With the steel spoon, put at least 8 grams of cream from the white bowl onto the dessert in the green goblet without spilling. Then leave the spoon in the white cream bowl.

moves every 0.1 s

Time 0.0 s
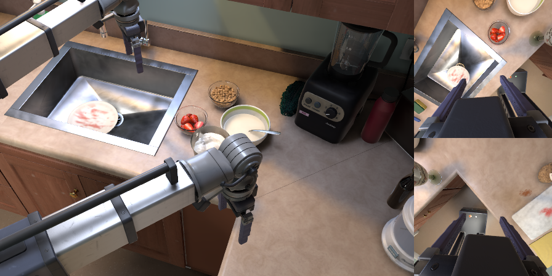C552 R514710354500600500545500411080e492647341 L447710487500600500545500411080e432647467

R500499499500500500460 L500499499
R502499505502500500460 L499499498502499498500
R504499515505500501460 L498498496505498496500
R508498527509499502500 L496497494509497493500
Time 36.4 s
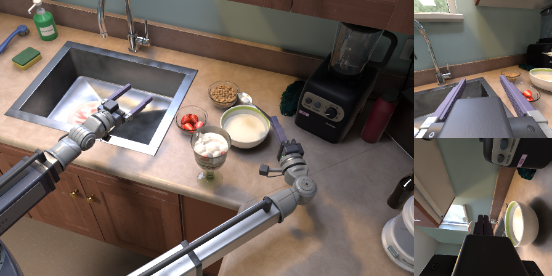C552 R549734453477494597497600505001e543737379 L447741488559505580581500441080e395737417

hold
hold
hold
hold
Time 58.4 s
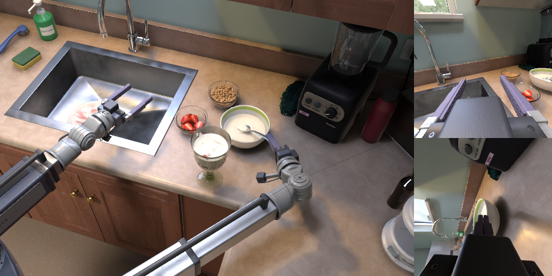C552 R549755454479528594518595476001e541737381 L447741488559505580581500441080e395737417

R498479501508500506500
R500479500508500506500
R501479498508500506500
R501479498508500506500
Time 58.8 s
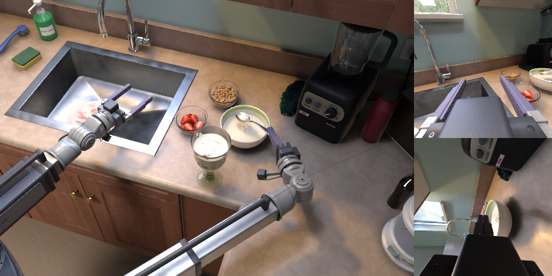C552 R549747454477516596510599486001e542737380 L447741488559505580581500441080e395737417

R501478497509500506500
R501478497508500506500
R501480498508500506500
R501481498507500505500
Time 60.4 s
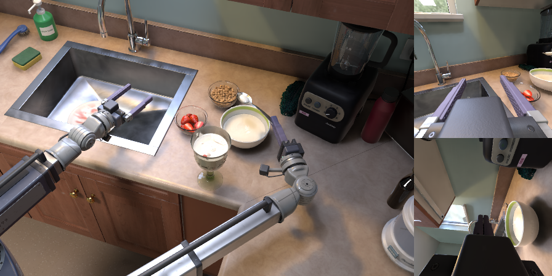C552 R549734453477494597496600505001e543737379 L447741488559505580581500441080e395737417

R496492491503500502500
R492489485504500503500
R488488480505500504500
R485488475505500504500
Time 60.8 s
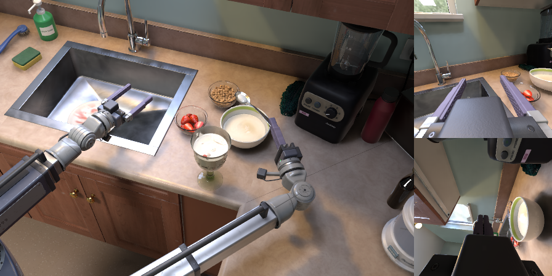C552 R547730448477489597492599510001e540737374 L447741488559505580581500441080e395737417

R484490472504500503500
R483492470503500502500
R483494470503500502500
R483495469
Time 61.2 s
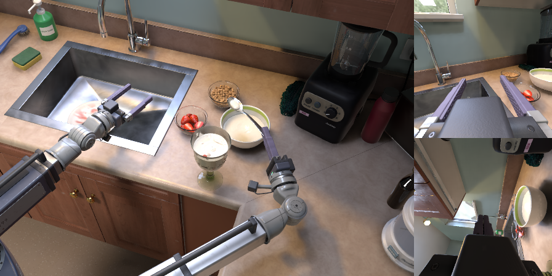C552 R540727436478484596489598514001e532737363 L447741488559505580581500441080e395737417

R483497470
R483498470
R483499470
R483499469
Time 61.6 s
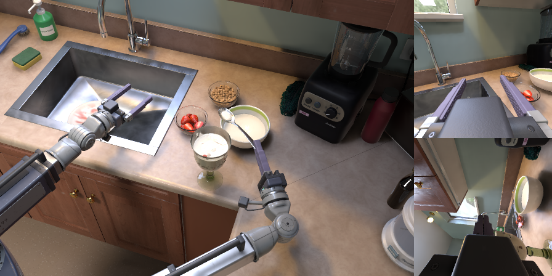C552 R533727424478483596488598514001e525737352 L447741488559505580581500441080e395737417

R483499470
R484499472
R485499474
R487499479
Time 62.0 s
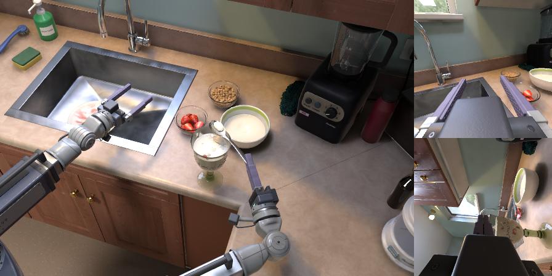C552 R526727412478483596488598514001e518737341 L447740488559505580581500441080e395737417

R491499483
R494499488
R496499493
R498499497
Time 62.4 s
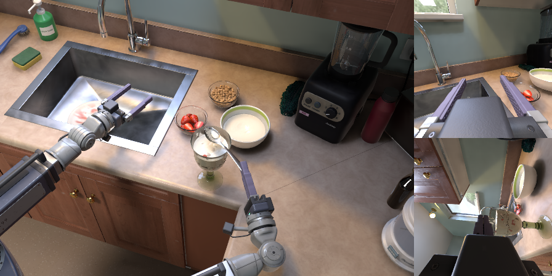C552 R523727407478483596488598514001e514737337 L447740488559505580581500441080e395737417

hold
hold
hold
hold
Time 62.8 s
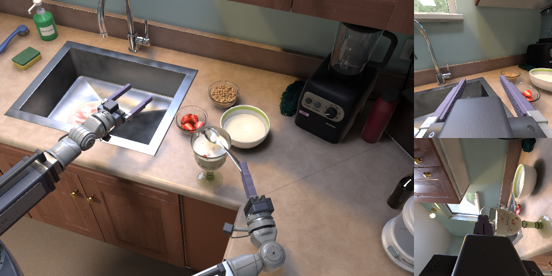C552 R523727407478483596488598514001e514737337 L447741488559505580581500441080e395737417

hold
R500498499501501498500
R500497499502501496500
R499495499504501492500
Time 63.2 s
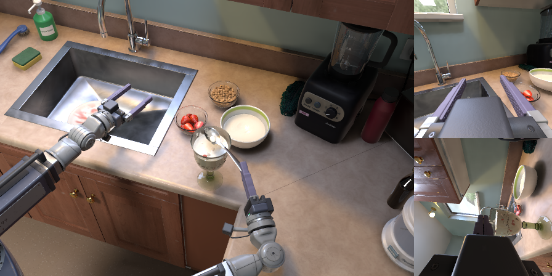C552 R523727407478483596490598515001e514737336 L447741488559505580581500441080e395737417

R499494499505502489500
R498494498506503486500
R498493498507503483500
R498493498508502482500
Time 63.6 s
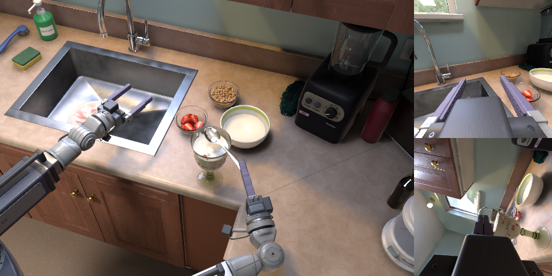C552 R523725406478480595511597523001e514737336 L447740488559505580581500441080e395737417

R498493498508502483500
R497493497508503483500
R496493497508503483500
R496494497508503483500
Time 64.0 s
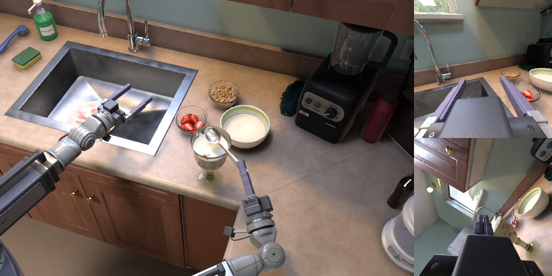C552 R522723406476476594532590531001e514737336 L447741488559505580581500441080e395737417

R496494497508503483500
R495494497508503483500
R495495497508502483500
R495496497507502483500
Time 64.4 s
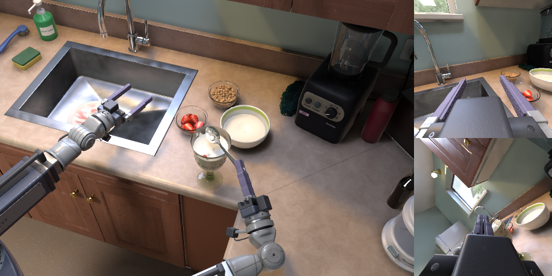C552 R520720405473473592556573538001e514737337 L447740488559505580581500441080e395737417

R495496497507503483500
R494496497508503483500
R494496497508502483500
R495497497506502486500
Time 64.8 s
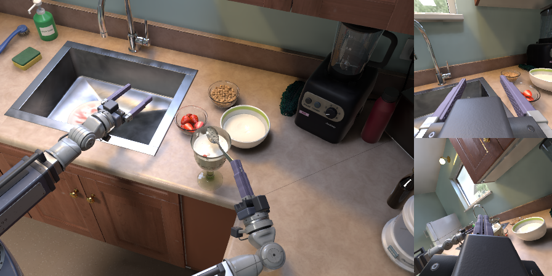C552 R518719404469471590574553542001e514737337 L447740488559505580581500441080e395737417

R497498498505502490500
hold
hold
hold
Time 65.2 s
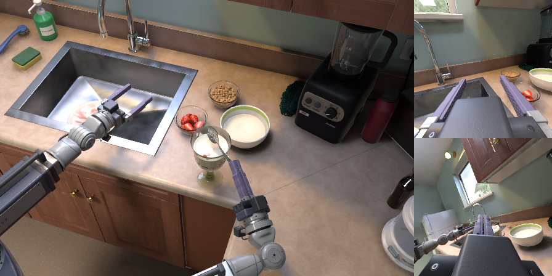C552 R517719403468470590579544543001e514737337 L447741488559505580581500441080e395737417

hold
hold
hold
hold
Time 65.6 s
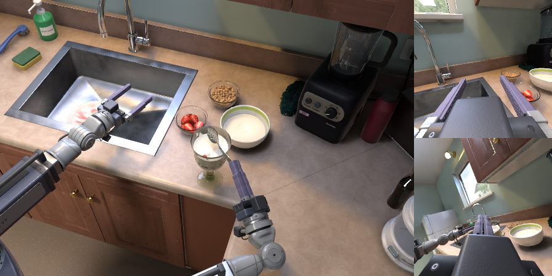C552 R517719403468470590579544543001e514737337 L447741488559505580581500441080e395737417

R500499500500499502500
R501499500498499505500
R503500501497498510500
R504500502495498514500
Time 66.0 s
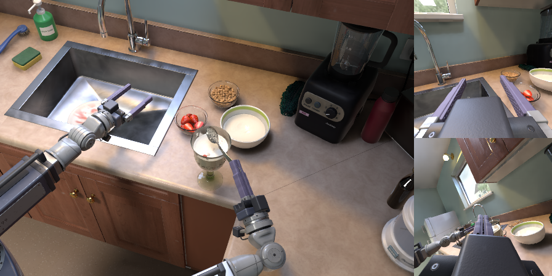C552 R518719403468471590575551543001e514737337 L447741488559505580581500441080e395737417

R505500502494497517500
R505500502494497518500
R506500503494497518500
R506501505494497518500
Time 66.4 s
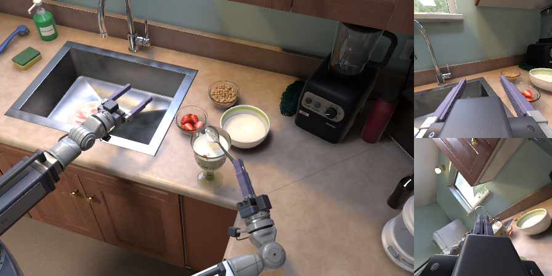C552 R520719405472471592558571540001e515737337 L447740488559505580581500441080e395737417

R507502507493497518500
R508502508493497518500
R510503510494497518500
R511503513493497518500
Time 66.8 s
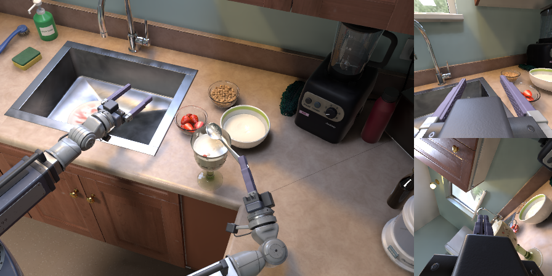C552 R523721408475473593535587534001e516737339 L447740488559505580581500441080e395737417

R512504516493497518500
R513504518493497518500
R516505521493497518500
R518505526493497518500
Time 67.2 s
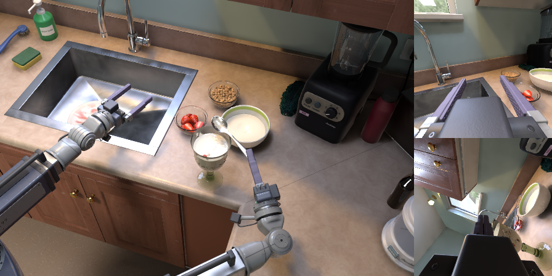C552 R529723416477477595510596526001e521737345 L447741488559505580581500441080e395737417

R522506533493497517500
R526507539493497515500
R529510543493498508500
R529513545493499501500
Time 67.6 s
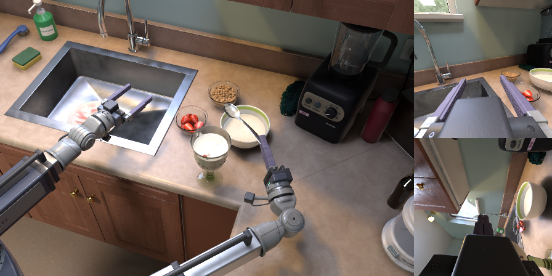C552 R538726429478481596491598517001e531737359 L447741488559505580581500441080e395737417

R529519543492500496500
R526526540489501492500
R519533532487501490500
R512536522485501488500
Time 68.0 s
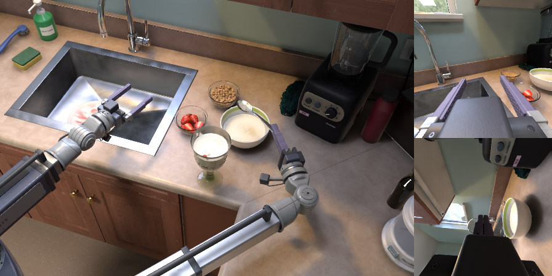C552 R550737448477499597499600501001e543737374 L447741488559505580581500441080e395737417

R505538512485500488500
R499537506485500488500
R496534504486500490500
R496529503488500491500
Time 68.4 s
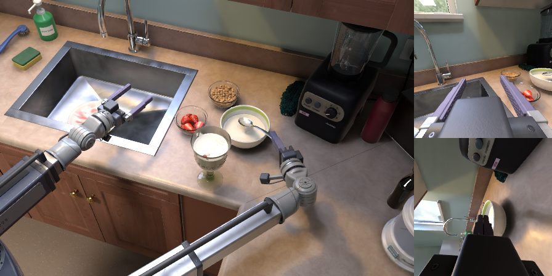C552 R550752452478523595516597480001e543737379 L447741488559505580581500441080e395737417

R497521502491500493500
R498513501494500495500
hold
R499500500
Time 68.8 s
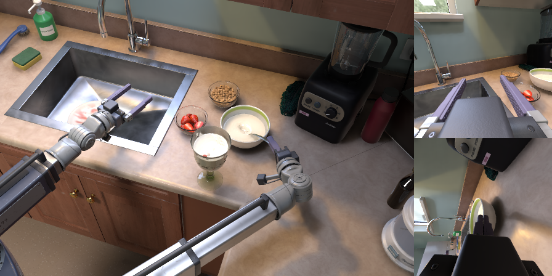C552 R550758453480533592523593472001e541737381 L447740488559505580581500441080e395737417

R498495501502500502500
R497490503504500504500
R497484504506500505500
R497481503508500505500
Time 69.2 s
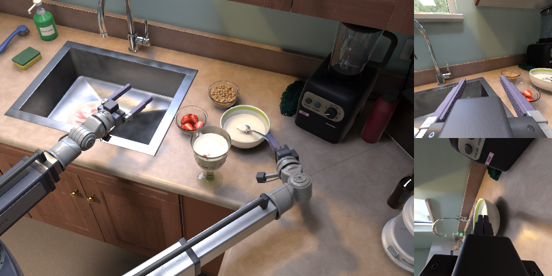C552 R549755454479528594519595476001e541737381 L447741488559505580581500441080e395737417

R498479501508500506500
R499479499508500506500
R501479498508500506500
R501479498508500506500
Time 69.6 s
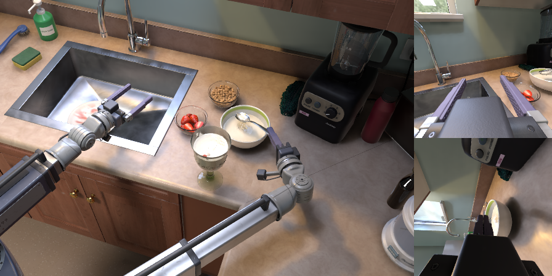C552 R549747454478516596511598486001e542737380 L447741488559505580581500441080e395737417

R501478497509500506500
R501478497509500506500
R501480498508500506500
R501482499507500506500
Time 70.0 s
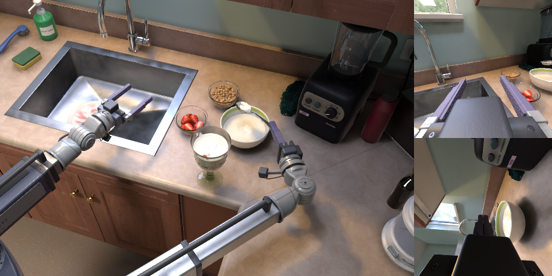C552 R549739453477503597502600497001e542737379 L447741488559505580581500441080e395737417

R500484499506500505500
R500487498505500503500
R500490498504500502500
R500493499
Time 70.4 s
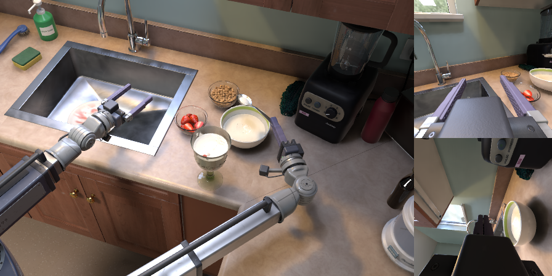C552 R549735453477496597497600504001e543737379 L447741488559505580581500441080e395737417

R500496500501500501500
hold
hold
hold
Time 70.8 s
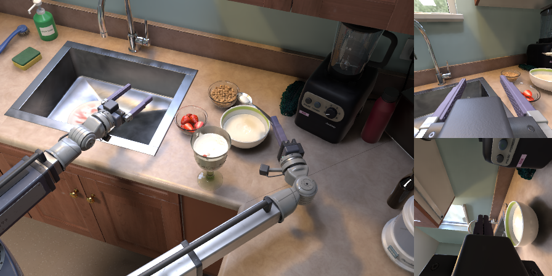C552 R549734453477495597496600505001e543737379 L447741488559505580581500441080e395737417

hold
hold
hold
hold
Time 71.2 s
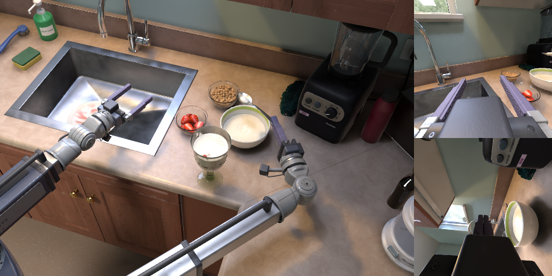C552 R549734453477495597496600505001e543737379 L447741488559505580581500441080e395737417

hold
hold
R499497499501500500500
R498496498502500501500
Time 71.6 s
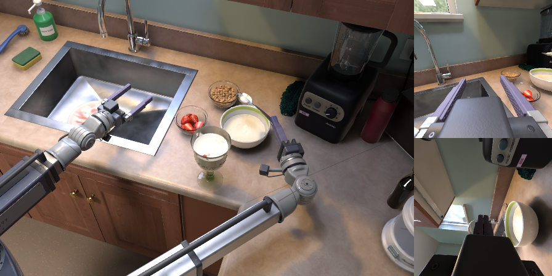C552 R549734453477494597496600505001e543737379 L447741488559505580581500441080e395737417

R497494495502500502500
R496492491503500502500
R493489485504500503500
R489487480505500503500
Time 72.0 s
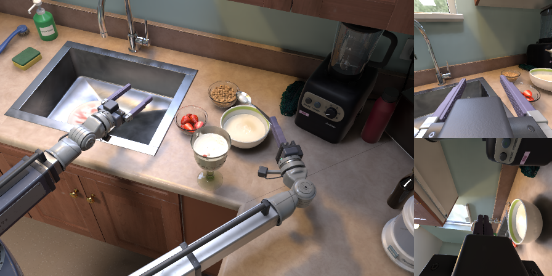C552 R548732451477491597494600508001e541737376 L447741488559505580581500441080e395737417

R485488474505500503500
R483490471504500503500
R483492470503500502500
R483494470503500502500
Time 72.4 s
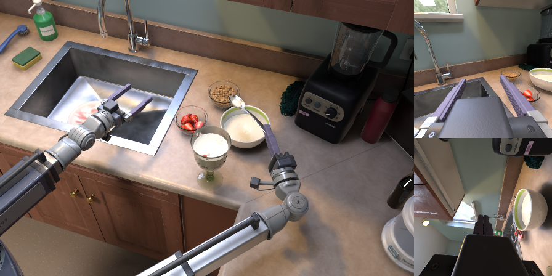C552 R542728441478485596490599513001e534737366 L447741488559505580581500441080e395737417

R484496470
R483497470
R483498470
R483498470
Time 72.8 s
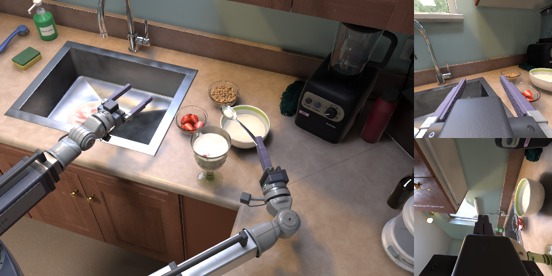C552 R535727428478483596489598515001e526737355 L447741488559505580581500441080e395737417

R483499469
R483499470
R484499471
R485499474
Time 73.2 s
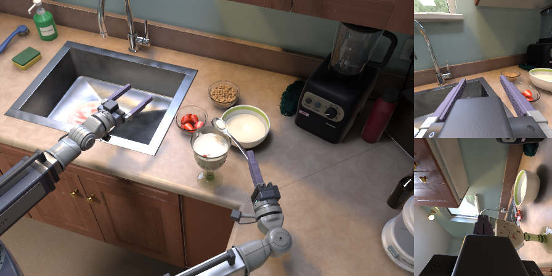C552 R529727416478483596489598515001e519737343 L447741488559505580581500441080e395737417

R488499479
R491499483
R494499489
R496499493
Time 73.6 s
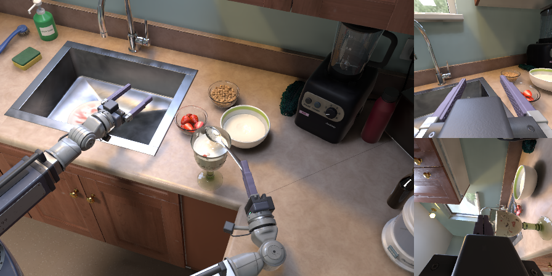C552 R524727408478483596489598515001e515737337 L447740488559505580581500441080e395737417

R498499497
hold
hold
hold
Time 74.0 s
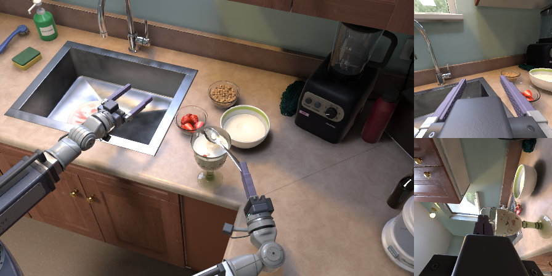C552 R523727407478483596489598515001e514737336 L447741488559505580581500441080e395737417

hold
R500498500501500498500
R500498500502500496500
R499496499503501493500
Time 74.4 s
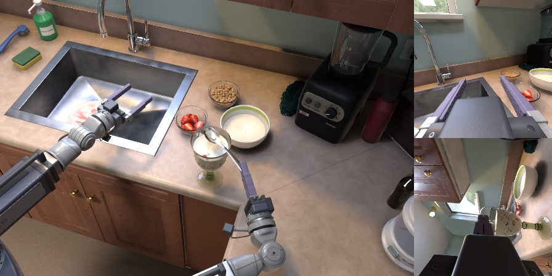C552 R523727407477483596492598516001e515737337 L447741488559505580581500441080e395737417

R499495498505502489500
R498493498507503486500
R498493498507503484500
R497493498508503483500
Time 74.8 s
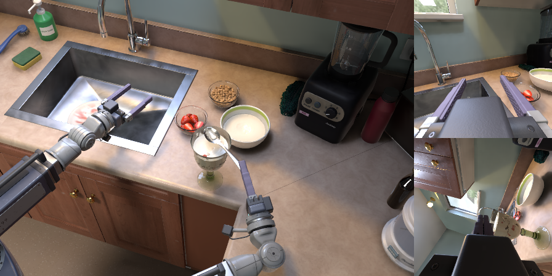C552 R523725407477480595508597522001e514737337 L447741488559505580581500441080e395737417

R497493498508502483500
R497493497508502483500
R497494497508503483500
R496494497508503483500
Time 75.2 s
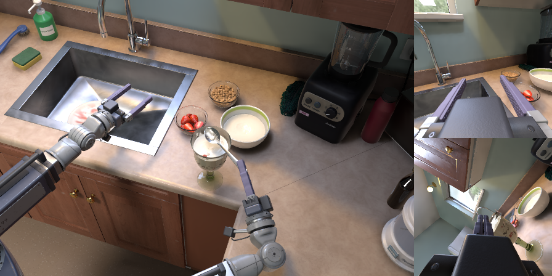C552 R522722406475476594535588532001e514737337 L447741488559505580581500441080e395737417

R496494497508503483500
R496495497508503483500
R495495497507503483500
R495495497508502483500
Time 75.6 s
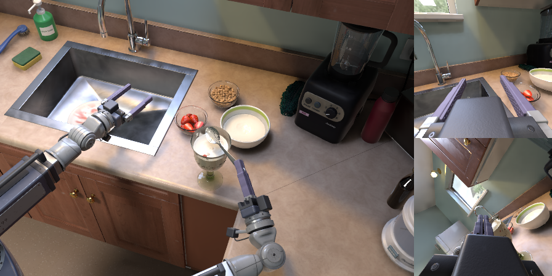C552 R520721405473473592557573538001e514737336 L447741488559505580581500441080e395737417

R494495497508502483500
R495496497508503483500
R494497497507503483500
R495497498506502486500
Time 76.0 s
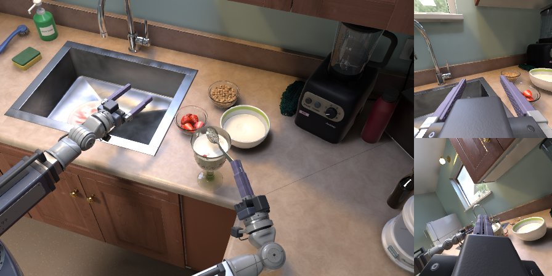C552 R518719404469471591574553542001e514737337 L447740488559505580581500441080e395737417

R497498498505501490500
R498498499
R499499499
hold
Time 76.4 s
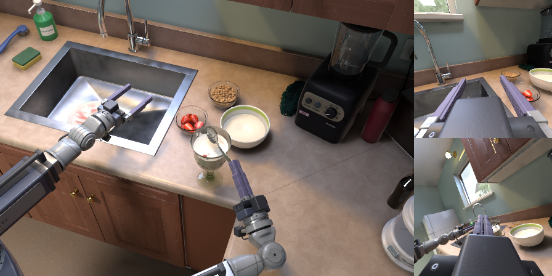C552 R517719403467470590578544543001e515737337 L447741488559505580581500441080e395737417

hold
hold
hold
hold
